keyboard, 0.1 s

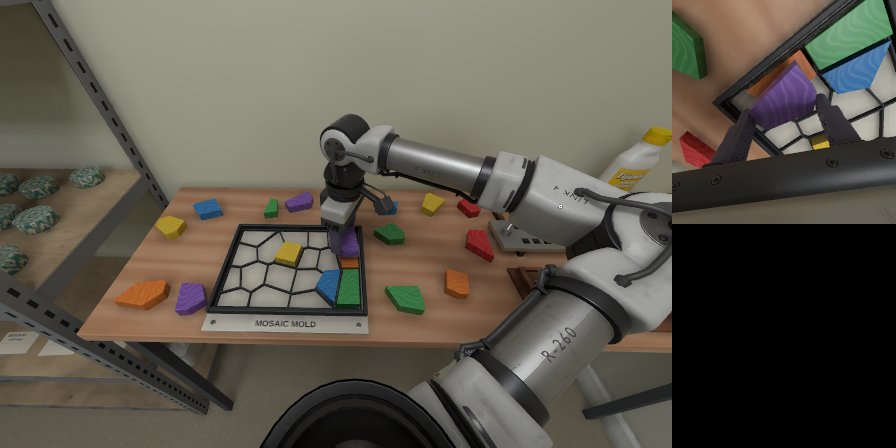R 16 426 385, 0 100 -1, -42 -1 -91, 66. Base. Camera 503, 0 71 70, 100 0 0

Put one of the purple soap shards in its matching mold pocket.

> a11 f3 s3 q1 x4
